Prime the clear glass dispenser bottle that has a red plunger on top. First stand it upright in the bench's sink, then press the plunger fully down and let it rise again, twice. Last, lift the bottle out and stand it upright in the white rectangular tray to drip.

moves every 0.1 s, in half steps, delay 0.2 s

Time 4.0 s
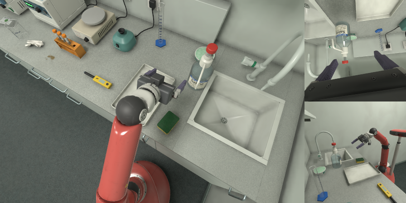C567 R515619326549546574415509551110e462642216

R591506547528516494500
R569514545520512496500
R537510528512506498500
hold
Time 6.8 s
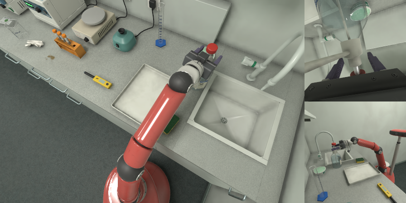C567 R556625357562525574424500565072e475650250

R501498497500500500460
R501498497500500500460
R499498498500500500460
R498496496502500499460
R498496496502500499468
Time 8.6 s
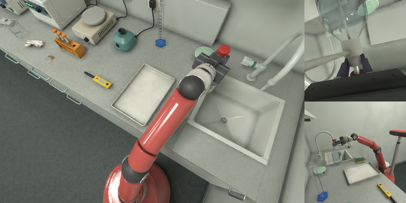C567 R565618346563525573424500565032e479650248

R572500444
R559512457502504499500
R545538469
R535564477
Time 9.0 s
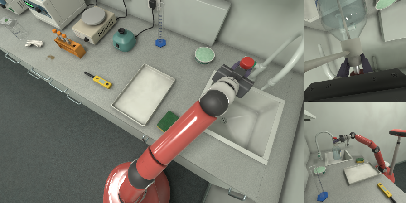C567 R581618333566525571427501568032e484650244

R523588483
R514598488
R505602493
R502602495
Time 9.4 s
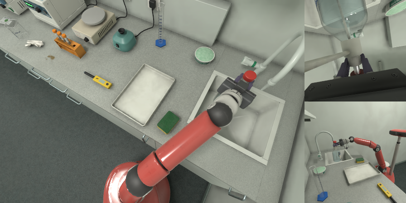C567 R588634329567524570427501569032e483648238

R500590496
R497574495500502500500
R497554495
R497538495
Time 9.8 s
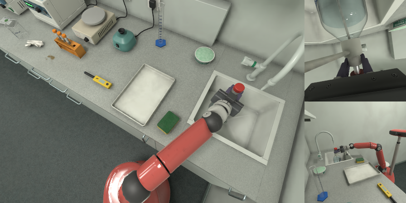C567 R589655329567524570428500569032e481647234

R499522494
R499514494
R498504496
hold
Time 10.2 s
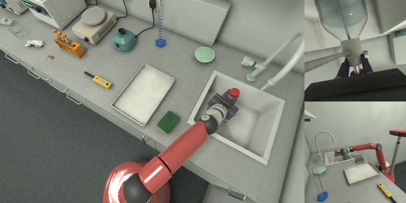C567 R589664328568524570428500570032e482646232

R497502499
hold
R497506499498498501528
R497504499
R497502499
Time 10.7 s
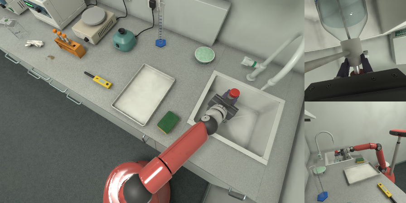C567 R589664328568524570428500570032e482646231

R500498500500500500500
R500494500
R501482497
R500466496
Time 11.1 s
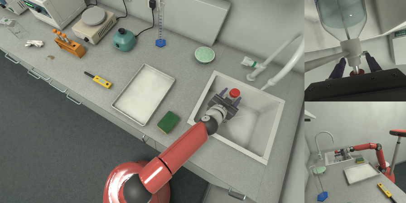C567 R589664328567524570428500569060e482647232

R498448492
R493436490
R489430488
R488436486500500500460
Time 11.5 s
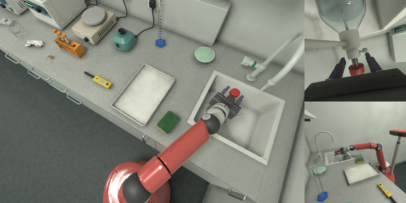C567 R589658328567524570428500569060e481647233

R490456490500500500460
R494478492500500500460
R496494497500500500460
R499502498500500500473
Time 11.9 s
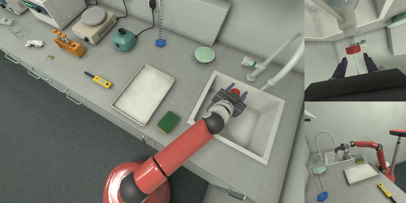C567 R587646326567525570428500569042e479646233

R500508500
R499514498
R499524498
R500532500
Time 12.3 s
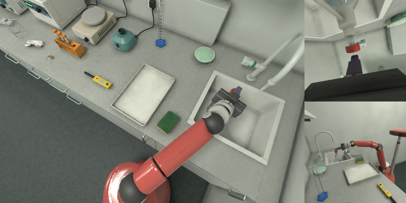C567 R587647326567525570428500569000e479646233

R501536502
R501546502
R502548504
R503548505497500504500
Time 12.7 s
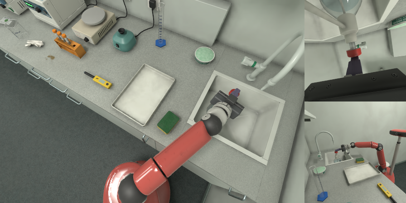C567 R587651325567523570428500569000e479646232

R506546506
R506544506
R506544506
hold
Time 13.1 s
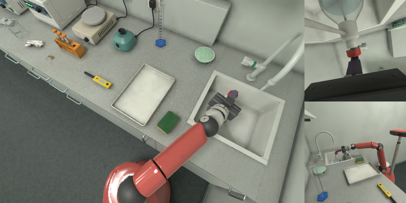C567 R587654325568520570428500570000e479645231

hold
hold
R506524506
R505506504
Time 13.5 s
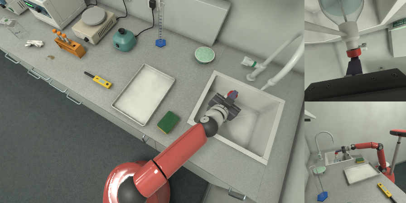C567 R587654325568520570428500570000e479646230

R502488504
R501474502
R500472500
R499476498
